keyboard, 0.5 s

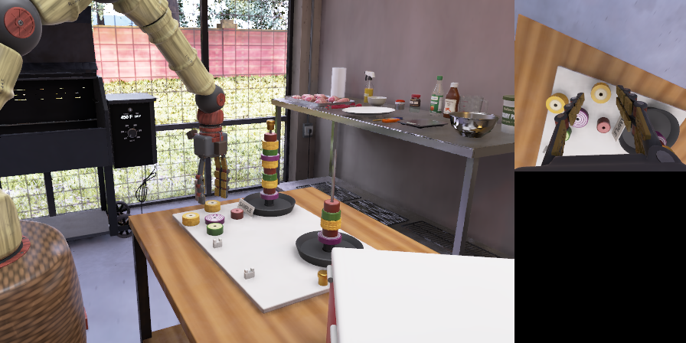R -129 425 1188, -1 100 0, 62 0 79, 68. Camera 487, 0 29 96, 100 -1 0

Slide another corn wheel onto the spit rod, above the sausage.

> d1 f13 w1 x32
